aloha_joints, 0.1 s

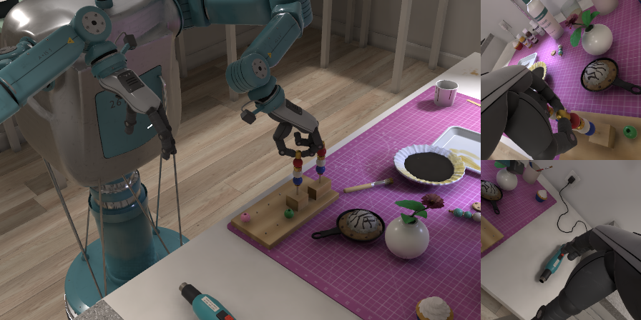R joints 113 48 -69 137 78 -103 84, 429 -164 279, 0 0 -100, 100 0 0, 96, tips 15 -12 123, 21 106 124, 4 106 125. L joints 112 20 -102 98 65 -98 118, 573 115 148, 0 0 -100, -76 -65 0, 3, tips 18 -33 106, 19 -58 108, 7 -44 67. Torso joints 200. Camera 1152 -681 828, -56 60 -57, 74 67 -4
[1.958, 0.356, -1.779, 1.713, 1.128, -1.704, 2.056, 0.03, 0.018, -0.033, 0.106, 0.019, -0.058, 0.108, 0.007, -0.044, 0.067, 1.972, 0.843, -1.197, 2.399, 1.366, -1.802, 1.474, 1.00, 0.015, -0.012, 0.123, 0.021, 0.106, 0.124, 0.004, 0.106, 0.125, 0.200]

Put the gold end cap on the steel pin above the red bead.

[1.953, 0.353, -1.780, 1.709, 1.124, -1.701, 2.057, 0.00, 0.017, -0.034, 0.105, 0.019, -0.054, 0.106, 0.007, -0.044, 0.067, 1.972, 0.843, -1.197, 2.399, 1.366, -1.802, 1.473, 1.00, 0.015, -0.012, 0.123, 0.021, 0.106, 0.124, 0.004, 0.106, 0.125, 0.200]
